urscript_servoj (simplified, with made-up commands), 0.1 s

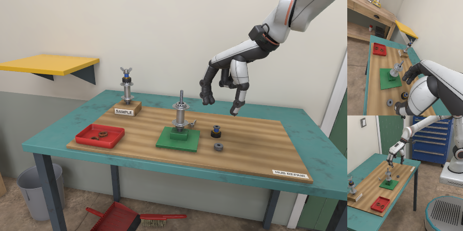R joints -18 8 113 30 40 -72, 558 273 168, -3 4 -100, 62 78 1, 72, tips 22 21 177, 33 115 178, 9 113 178, -14 57 94, -30 55 85. Torso joints 445. Base. Camera -74 291 401, 90 17 -41, 20 -98 4
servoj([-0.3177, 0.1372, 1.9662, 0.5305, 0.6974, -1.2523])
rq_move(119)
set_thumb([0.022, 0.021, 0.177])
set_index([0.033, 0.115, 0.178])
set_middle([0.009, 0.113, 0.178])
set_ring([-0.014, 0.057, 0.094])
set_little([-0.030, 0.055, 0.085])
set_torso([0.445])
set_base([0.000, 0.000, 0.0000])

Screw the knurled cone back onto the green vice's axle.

servoj([-0.3113, 0.1712, 2.0444, 0.6609, 0.5830, -1.3923])
rq_move(154)
set_thumb([0.022, 0.030, 0.177])
set_index([0.033, 0.103, 0.178])
set_middle([0.009, 0.101, 0.178])
set_little([-0.030, 0.055, 0.084])
